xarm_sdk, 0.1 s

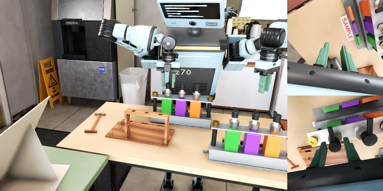R 376 -136 200, 0 0 -100, 16 99 0, 39. L 560 250 252, 0 0 -100, 68 -73 0, 27. Base. Camera 1577 -140 576, -94 -9 -34, -10 100 0
right.set_servo_cartesian([375.6, -136.5, 200.2, 179.7, 0.0, 170.8])
right.set_gripper_position(298)
left.set_servo_cartesian([560.3, 250.2, 251.7, -179.7, 0.0, 43.0])
left.set_gripper_position(207)
base.move(0.0, 0.0, 0.0)

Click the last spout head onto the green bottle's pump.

right.set_servo_cartesian([375.2, -137.0, 208.2, 179.8, 0.0, 170.8])
right.set_gripper_position(607)
left.set_servo_cartesian([560.2, 250.3, 251.5, -179.7, 0.1, 43.0])
